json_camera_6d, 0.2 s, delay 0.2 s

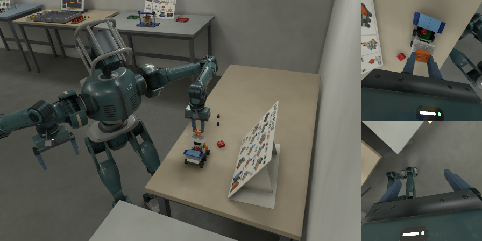R -445 141 1057, 7 82 57, -81 38 -44, 110. L 85 43 1369, 8 81 58, -94 -14 32, 30. Base. Camera 996, -7 -81 -58
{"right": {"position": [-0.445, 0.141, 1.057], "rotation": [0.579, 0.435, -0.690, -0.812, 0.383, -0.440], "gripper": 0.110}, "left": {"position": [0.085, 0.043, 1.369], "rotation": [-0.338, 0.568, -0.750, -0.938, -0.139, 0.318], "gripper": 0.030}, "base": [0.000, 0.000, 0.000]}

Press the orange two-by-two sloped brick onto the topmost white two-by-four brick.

{"right": {"position": [-0.445, 0.141, 1.057], "rotation": [0.579, 0.435, -0.690, -0.812, 0.383, -0.440], "gripper": 0.110}, "left": {"position": [0.081, 0.056, 1.369], "rotation": [-0.396, 0.552, -0.734, -0.916, -0.174, 0.363], "gripper": 0.000}, "base": [0.000, 0.000, 0.000]}
